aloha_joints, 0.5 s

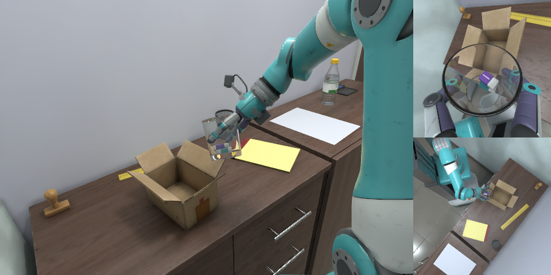R joints 82 9 113 28 76 -6, 263 -308 222, 69 3 -72, -37 -84 -40, 65, tips 0 -40 121, 10 38 123, -10 40 123. Torso joints 513. Camera 249 196 503, 8 -87 -49, -100 -5 -7
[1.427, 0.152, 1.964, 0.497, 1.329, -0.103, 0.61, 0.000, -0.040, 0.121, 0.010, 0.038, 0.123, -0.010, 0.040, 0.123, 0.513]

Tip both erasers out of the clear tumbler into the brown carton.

[1.201, 0.189, 1.918, 0.478, 1.284, 0.447, 0.47, 0.000, -0.009, 0.115, 0.010, 0.011, 0.118, -0.010, 0.013, 0.119, 0.513]
